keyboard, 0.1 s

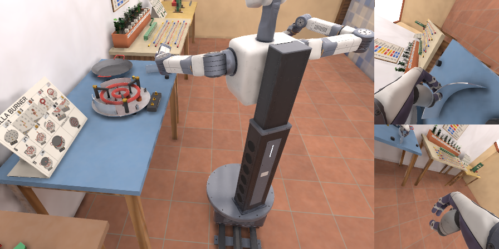R 595 598 1525, 0 100 0, -64 0 77, 17, tips 15 31 124, 24 63 125, 6 62 125, -10 41 66, -22 39 60. L -209 764 1653, -40 91 13, -6 12 -99, 0, tips 15 -39 124, 24 -51 125, 6 -54 125, -10 -40 66, -22 -39 59. Base. Camera 819, 0 63 78, 100 1 0

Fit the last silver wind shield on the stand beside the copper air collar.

R> x1 L> thumb 0 -2 -1
